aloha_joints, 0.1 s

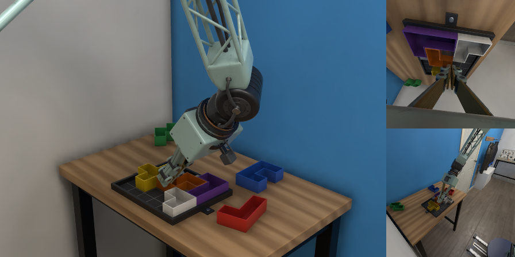R joints -6 52 100 64 45 -138, 820 304 50, -1 64 -77, -100 -1 1, 0. Torso joints 167. Camera 127 -513 607, 64 67 -37, 72 -69 0
[-0.112, 0.911, 1.749, 1.123, 0.777, -2.412, 0.00, 0.167]

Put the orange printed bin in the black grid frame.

[-0.112, 0.911, 1.749, 1.124, 0.777, -2.412, 0.08, 0.167]
